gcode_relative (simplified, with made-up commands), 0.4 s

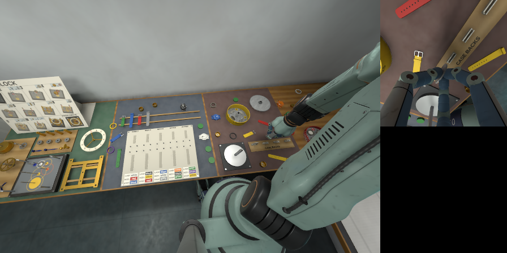R 254 -247 894, 0 -1 -100, -100 -5 0, 0, tips 0 -10 145, 6 4 144, -6 4 144. Base. Head -6 63. Camera 35 203 1510, 45 -5 -89, -11 -99 0

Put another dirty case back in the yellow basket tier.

G91 G1 X79.2 Y45.1 Z13.2 A0.2 B0.1 C10.4 S0.0
